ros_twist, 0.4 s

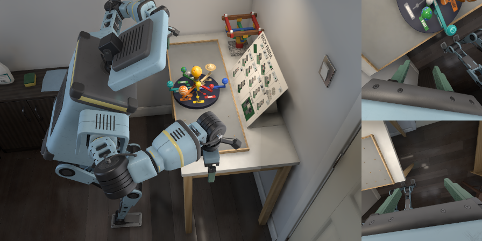R 444 -400 321, 0 0 -100, 0 -100 0, 110. L 336 386 203, 0 0 -100, -71 -71 0, 60. Base. Camera 309 -994 1299, 5 63 -77, 99 -11 -3

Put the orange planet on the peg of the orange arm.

right_twist: {linear: {x: 0.000, y: 0.000, z: 0.000}, angular: {x: 0.00, y: 0.00, z: 0.00}}
right_gripper: {position: 0.110}
left_twist: {linear: {x: -0.003, y: 0.005, z: -0.007}, angular: {x: 0.00, y: 0.00, z: 0.00}}
left_gripper: {position: 0.060}
cmd_vel: {linear: {x: 0.000, y: 0.000}, angular: {z: 0.000}}
